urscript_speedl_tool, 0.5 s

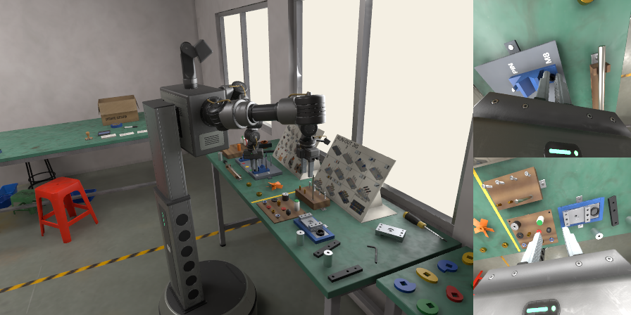R 265 593 1296, 0 100 0, 35 0 -94, 41. L 53 763 1763, 2 100 0, -99 2 17, 12. Base. Camera 810, -3 36 93, 100 7 0

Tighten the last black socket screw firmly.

speedl(in_tool([0.000, 0.000, 0.000, 0.00, 0.00, 0.00]), a=5) # right
rq_move(160) # right
speedl(in_tool([0.000, 0.000, 0.001, 0.00, -0.01, 1.01]), a=5) # left
rq_move(193) # left
set_base([0.000, 0.000, 0.000])
